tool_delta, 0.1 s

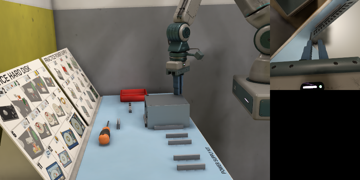R 159 260 1019, 0 100 0, -57 0 -82, 15. Base. Camera 369, -1 24 97, 100 3 0

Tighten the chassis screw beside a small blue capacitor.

R500500500500500445500 B500500500
